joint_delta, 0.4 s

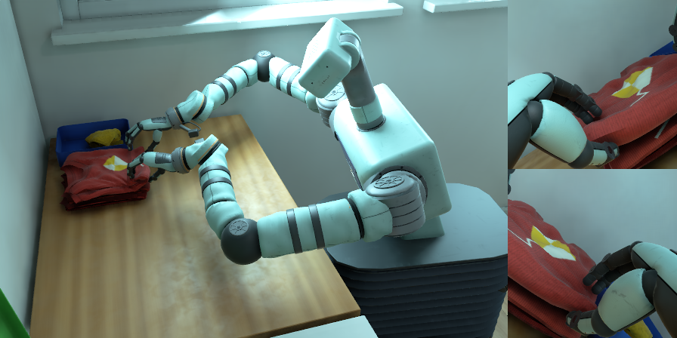R joints 93 83 -70 110 39 -44 91, 708 -236 844, 51 16 -84, 84 12 53, 32, tips 13 17 104, 18 62 105, 3 62 105. L joints 98 25 -62 91 36 -93 120, 687 -100 844, 53 -28 -80, -85 -9 -52, 33, tips 13 -16 104, 18 -62 105, 4 -62 105. Torso joints 64. Base. Camera 509 993 1536, -8 -84 -53, -100 10 0

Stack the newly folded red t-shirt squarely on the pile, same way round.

R507509501510513494496499t500500500i500501500m500501500 L503499508508510485499499t500501500i500499500m500499500 B500500500
